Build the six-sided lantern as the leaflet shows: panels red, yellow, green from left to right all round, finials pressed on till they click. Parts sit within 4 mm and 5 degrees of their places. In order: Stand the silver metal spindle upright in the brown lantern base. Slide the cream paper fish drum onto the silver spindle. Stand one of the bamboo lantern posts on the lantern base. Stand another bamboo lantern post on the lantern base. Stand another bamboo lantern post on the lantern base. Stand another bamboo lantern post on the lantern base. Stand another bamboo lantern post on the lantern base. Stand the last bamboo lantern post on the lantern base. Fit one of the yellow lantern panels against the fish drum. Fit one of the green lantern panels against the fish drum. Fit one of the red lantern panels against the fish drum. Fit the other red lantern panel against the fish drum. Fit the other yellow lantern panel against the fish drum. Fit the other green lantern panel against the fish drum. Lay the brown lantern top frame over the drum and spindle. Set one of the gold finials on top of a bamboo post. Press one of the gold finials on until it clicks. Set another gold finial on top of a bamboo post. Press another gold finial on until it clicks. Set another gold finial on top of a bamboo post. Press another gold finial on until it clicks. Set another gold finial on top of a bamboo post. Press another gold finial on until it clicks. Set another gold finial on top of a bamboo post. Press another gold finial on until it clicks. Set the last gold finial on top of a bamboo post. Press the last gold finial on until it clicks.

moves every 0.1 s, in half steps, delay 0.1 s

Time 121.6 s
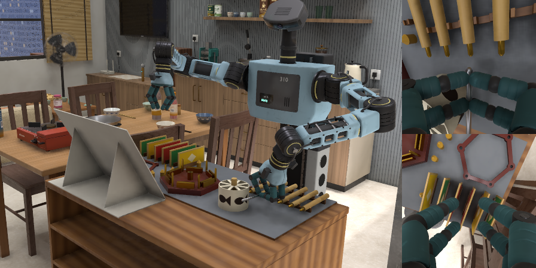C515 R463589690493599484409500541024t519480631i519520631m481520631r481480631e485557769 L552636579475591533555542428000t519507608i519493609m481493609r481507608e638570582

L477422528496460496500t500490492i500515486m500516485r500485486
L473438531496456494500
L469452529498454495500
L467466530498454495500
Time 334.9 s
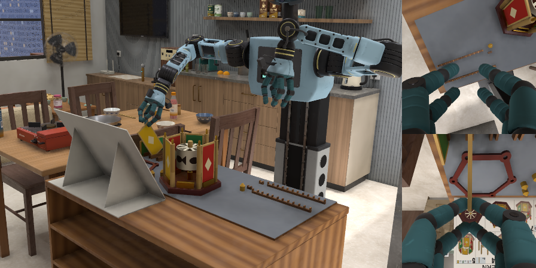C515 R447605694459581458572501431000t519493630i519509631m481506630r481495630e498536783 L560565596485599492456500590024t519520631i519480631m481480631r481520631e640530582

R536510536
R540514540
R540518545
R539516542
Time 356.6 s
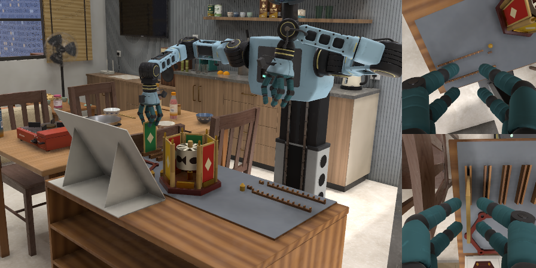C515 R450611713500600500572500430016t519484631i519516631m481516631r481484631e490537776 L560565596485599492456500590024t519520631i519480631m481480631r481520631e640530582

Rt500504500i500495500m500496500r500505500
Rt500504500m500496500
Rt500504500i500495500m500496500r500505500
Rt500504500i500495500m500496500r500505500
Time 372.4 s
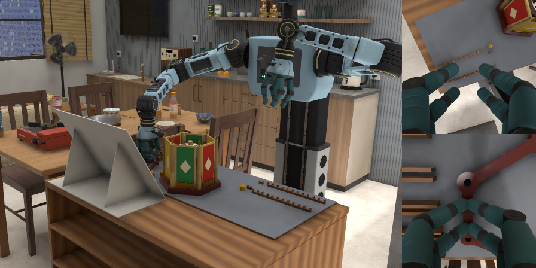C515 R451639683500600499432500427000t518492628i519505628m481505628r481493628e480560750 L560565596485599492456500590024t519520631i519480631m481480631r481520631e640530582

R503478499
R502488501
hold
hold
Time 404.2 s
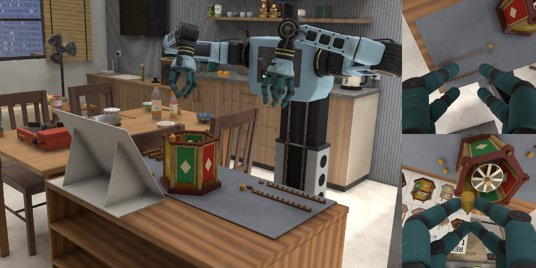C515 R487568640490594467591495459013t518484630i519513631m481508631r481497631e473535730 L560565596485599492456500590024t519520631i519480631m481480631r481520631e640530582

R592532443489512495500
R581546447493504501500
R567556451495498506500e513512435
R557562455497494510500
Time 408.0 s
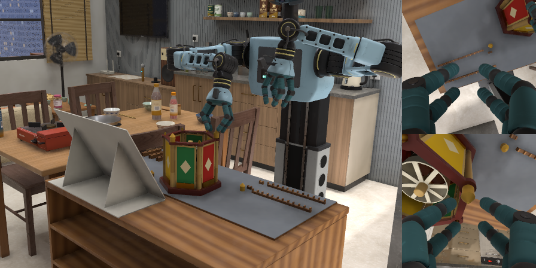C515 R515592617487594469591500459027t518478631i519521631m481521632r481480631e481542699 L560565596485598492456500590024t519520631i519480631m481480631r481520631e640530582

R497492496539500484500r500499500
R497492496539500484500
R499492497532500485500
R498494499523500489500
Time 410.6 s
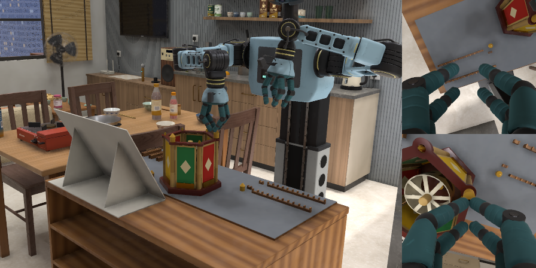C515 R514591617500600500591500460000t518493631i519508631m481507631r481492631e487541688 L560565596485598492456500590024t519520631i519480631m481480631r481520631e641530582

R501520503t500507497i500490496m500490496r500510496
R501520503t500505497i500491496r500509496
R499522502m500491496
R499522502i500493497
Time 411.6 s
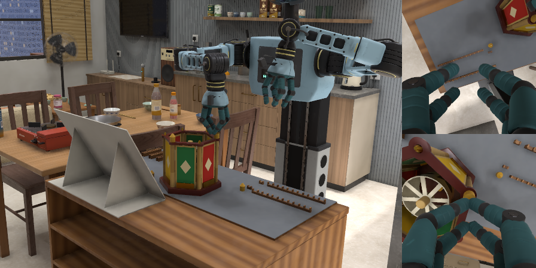C515 R514593617501600501591500460000t518495630i519506630m481506631r481493631e488542688 L561565596484598492456500590024t519520631i519480631m481480631r481520631e640530582

R490452506499498502500t500496500i500504500m500504500r500496500
R468452515500494504500t500489500i500511500m500511499r500489499
R440462526503486508500t500486501i500514501m500515500r500486500
R408476532504480511500t500488501
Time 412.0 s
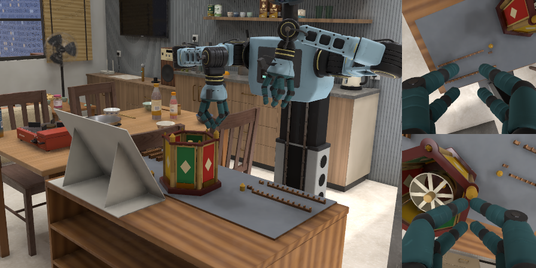C515 R512587617500600501592501461004t518490630i519510630m481510631r481489631e487539689 L560565596485598492456500590024t519520631i519480631m481480631r481520631e641530582

R385488536505476512500i500507501m500507500r500493500
R373496539506474514500e474484543
R368498539506472514500i500502500
R368496539508472515500
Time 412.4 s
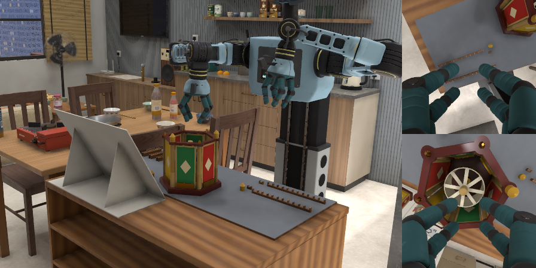C515 R495584622493600503596507473027t518478631i519521631m481522631r481478631e482537696 L560565596484598492456500590024t519520631i519480631m481480631r481520631e641530582

R368494539508470515500
R369494537507472517500
R367494536505472516500
R367496533505472516500
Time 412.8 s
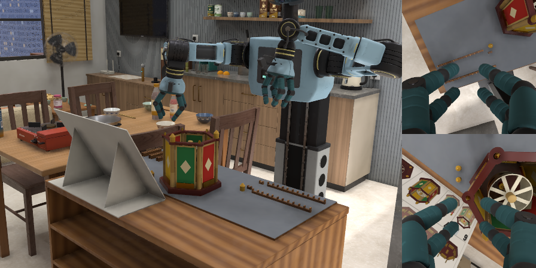C515 R472584629485599505598516490028t518478631i519522631m481522631r481477631e479535703 L560565596484598492456500590024t519520631i519480631m481480631r481520631e641530582

R367498533505470516500
R367504531505470516500e495498515
R371516529502472514500e495498509
R387538523497478510500e496512504
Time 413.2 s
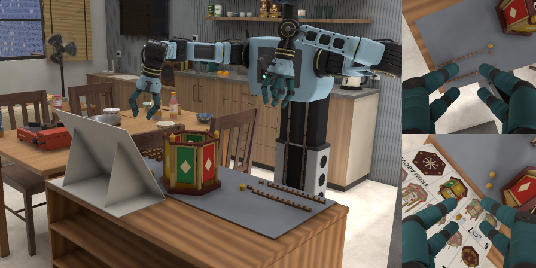C515 R449584634476597505597524507028t518478631i519522631m481522631r481477631e477535707 L560565596485598492456500590024t519520631i519480631m481480631r481520631e641530582

R412564518494482504500
R453590510487492495500
R493612501483500489500
R531620491479510485500
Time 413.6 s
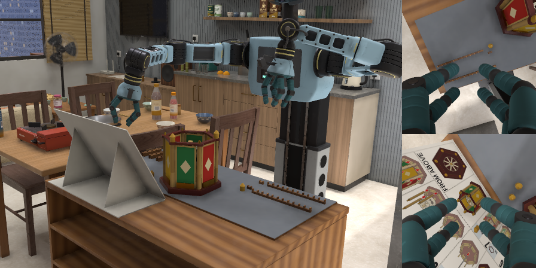C515 R433593637474597500595526518028t518478631i519522631m481522631r481477631e477538708 L560565596485598492456500590024t519520631i519480631m481480631r481520631e641530582

R556618486479514480500
R573614481478518478500
R580612480477520475500e504552509
R583606477477520475500
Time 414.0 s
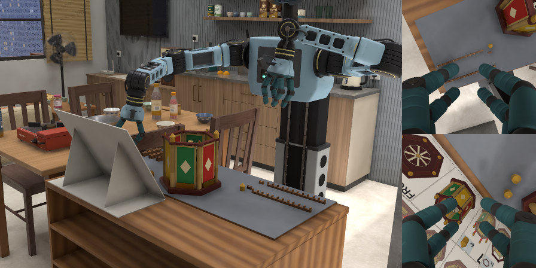C515 R440613635483598490598517509028t518478631i519522631m481522631r481477631e476548711 L560565596485598492456500590024t519520631i519480631m481480631r481520631e641530582

R579600477479520476500
R566582480481516479500
R550560485486512484500
R531534491
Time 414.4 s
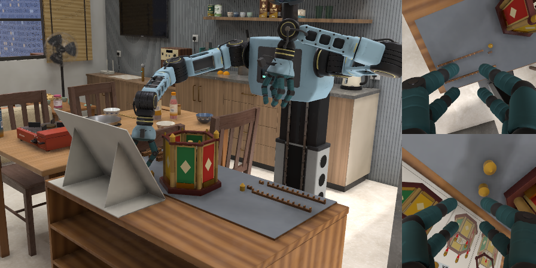C515 R452630630495598480600504496028t518478631i519522631m481522631r481477631e478556713 L560565596485599492456500590024t519520631i519480631m481480631r481520631e641530582

R517516497
hold
hold
hold
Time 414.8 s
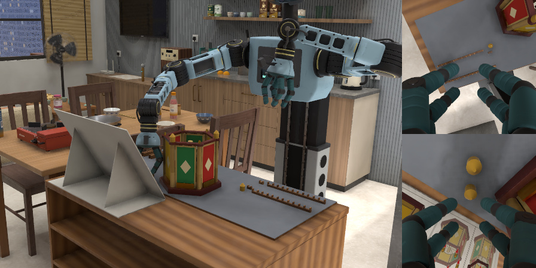C515 R456634629498597476600500493028t518478631i519522631m481522631r481477631e478559713 L560565596485598492456500590024t519520631i519480631m481480631r481520631e641530582

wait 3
R504498502
hold
hold
R502498501
hold
hold
R502512501
R501524498498502499500
R503534499
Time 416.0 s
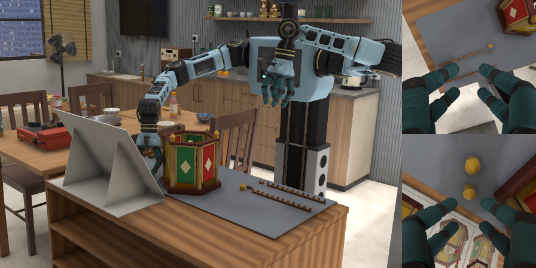C515 R456635629498597476600500493028t518478631i519522631m481522631r481477631e479559713 L560565596485599492456500590024t519520631i519480631m481480631r481520631e641530582

R501534498
R502524501500500500500
hold
R501502503
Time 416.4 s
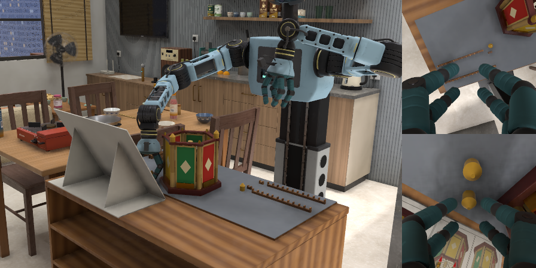C515 R456640628499597476600499493028t518478631i519522631m481522631r481477631e480562711 L560565596485599492456500590024t519520631i519480631m481480631r481520631e641530582

hold
hold
R502500501t500504500i500495500m500495500r500505500
R502502501
Rt500504500m500495500r500505500
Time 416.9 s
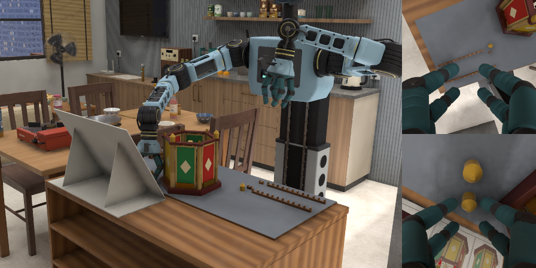C515 R456641628499597476600500493025t518480631i519521631m481520631r481479631e480562711 L560565596485598492456500590024t519520631i519480631m481480631r481520631e641530582

Rt500504500i500495500m500495500r500505500
Rt500504500i500495500m500495500r500505500
Rt500504500m500495500r500505500
Rt500499500i500501500m500495500r500505500
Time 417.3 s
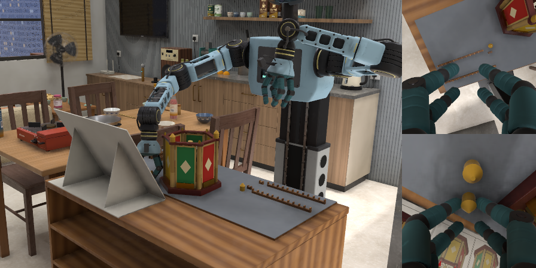C515 R456641628499597476600500493016t518484631i519516631m481515631r481485631e480562711 L560565596485599492456500590024t519520631i519480631m481480631r481520631e641530582

R501496503t500499500i500501500m500495500r500505500
R501480503m500495500r500505500
R497456501499502502500m500495500r500505500
R486426497499508506500m500495500r500505500
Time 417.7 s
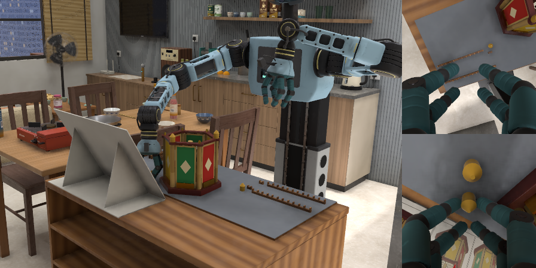C515 R456640628499597476600500493017t518483631i519517631m481509631r481491631e480562711 L560565596485599492456500590024t519520631i519480631m481480631r481520631e641530582

R472402493499514511500t500503499i500495498m500497498r500503498
R459386488499520515500t500506498i500490497m500492496r500508496e486446497
R450380488497526519500t500503500i500498500m500497500r500503500e487442498
R446376488496528521500t500502499i500496499m500495498r500505498
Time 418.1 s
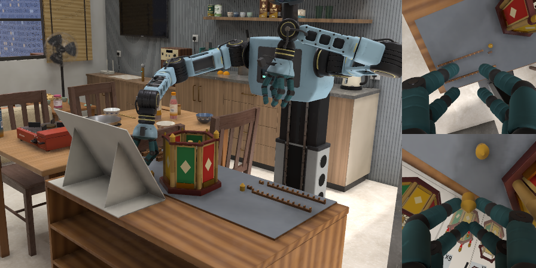C515 R451624627490596475599506484014t518484631i519515631m481506630r481494630e478556713 L560565596485599492456500590024t519520631i519480631m481480631r481520631e641530582

R445374490496530521500t500505498i500491497m500490496r500510496
R444372492498530521500t500508497i500487495m500486493r500514493
R445372494497530523500
R446372495497528523500
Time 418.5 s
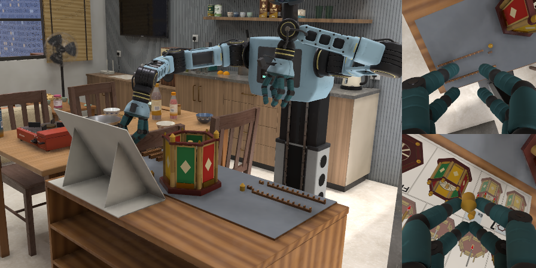C515 R441602625474594477593517467013t518485630i519514631m481506631r481494631e476546712 L560565596485599492456500590024t519520631i519480631m481480631r481520631e641530582

R452374498496528521500
R464380500497526519500e507448477
R481392502498524513500e509448478
R514424503498518504500
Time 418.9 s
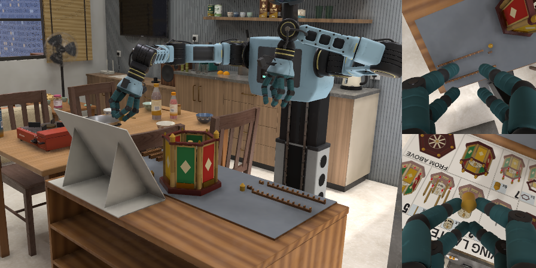C515 R432582624460590480584527453013t518485630i519514631m481505631r481494631e476538709 L560565596485599492456500590024t519520631i519480631m481480631r481520631e641530582

R546458503498510495500
R568496503498502486500
R580522502498496481500
R581540503500492478500
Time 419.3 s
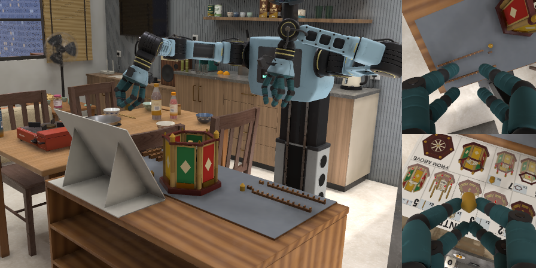C515 R440575624462591481582524448013t518485630i519514631m481505631r481494631e477533709 L560565596485599492456500590024t519520631i519480631m481480631r481520631e641530582

R581546503500490478500
R581548503500488478500
R583546504500488478500
R582546506500488478500
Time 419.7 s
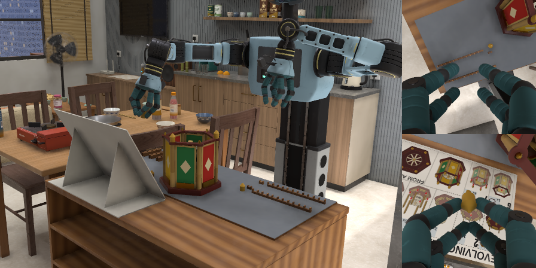C515 R453582624474594479587513452013t518485630i519514631m481505631r481494631e476537712 L560565596485599492456500590024t519520631i519480631m481480631r481520631e641530582

R582544506500490478500
R573538506499490479500
R560530506499492484500
R538518506
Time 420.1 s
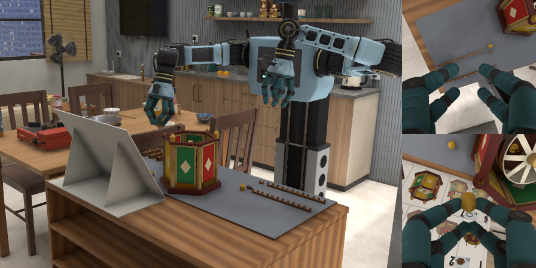C515 R467590625487597478590503458013t518485630i519514631m481505631r481494631e475541713 L560565596485599492456500590024t519520631i519480631m481480631r481520631e641530582

R519508503501498494500
hold
hold
hold
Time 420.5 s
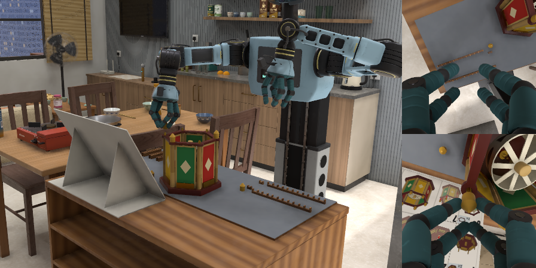C515 R470591625490597478591500459013t518485630i519514631m481505631r481494631e475542714 L560565596485599492456500590024t519520631i519480631m481480631r481520631e641530582

hold
R502500501
R502504501
R502510501
R502514501
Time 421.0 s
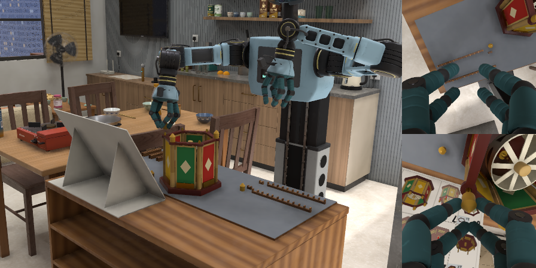C515 R470592625490597478591500459013t518485630i519514631m481505631r481494631e475542713 L560565596485598492456500590024t519520631i519480631m481480631r481520631e641530582

R501516503
R501516503
R501514503i500487495
R503510504
